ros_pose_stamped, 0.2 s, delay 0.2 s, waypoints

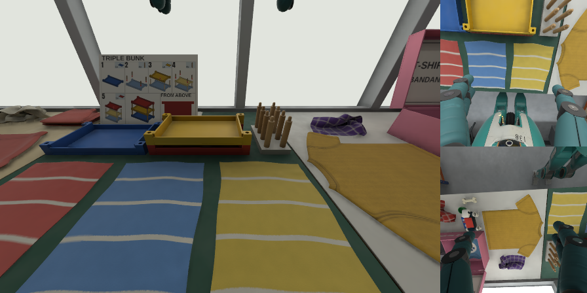R 316 -445 364, -1 0 -100, 0 100 0, 126, tips 0 -75 146, 12 74 147, -12 74 147. L 440 -2 323, -1 0 -100, 0 -100 0, 126, tips 0 75 145, 12 -74 147, -12 -74 147. Base. Head 0 32. Camera 197 0 262, 85 0 -53, 0 -100 0
right_pose: {position: {x: 0.3162, y: -0.4450, z: 0.3640}, orientation: {x: 0.000, y: -1.000, z: 0.001, w: 0.005}}
right_gripper: {position: 0.1261}
right_thumb: {thumb_x: 0.0000, thumb_y: -0.0749, thumb_z: 0.1456}
right_index: {index_x: 0.0115, index_y: 0.0736, index_z: 0.1467}
right_middle: {middle_x: -0.0115, middle_y: 0.0736, middle_z: 0.1467}
left_pose: {position: {x: 0.4400, y: -0.0023, z: 0.3233}, orientation: {x: -1.000, y: 0.001, z: 0.003, w: 0.000}}
left_gripper: {position: 0.1261}
left_thumb: {thumb_x: 0.0000, thumb_y: 0.0751, thumb_z: 0.1454}
left_index: {index_x: 0.0115, index_y: -0.0740, index_z: 0.1466}
left_middle: {middle_x: -0.0115, middle_y: -0.0740, middle_z: 0.1466}
base: {forward: 0.0000, left: 0.0000, turn_left: 0.000}
head: {pan: 0.001, tilt: 0.557}

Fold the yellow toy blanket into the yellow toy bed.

right_pose: {position: {x: 0.3193, y: -0.4450, z: 0.3126}, orientation: {x: 0.000, y: -1.000, z: 0.001, w: -0.001}}
left_pose: {position: {x: 0.4420, y: -0.0030, z: 0.2708}, orientation: {x: -1.000, y: 0.001, z: -0.002, w: 0.001}}
base: {forward: 0.0004, left: -0.0001, turn_left: 0.000}
head: {pan: -0.006, tilt: 0.555}
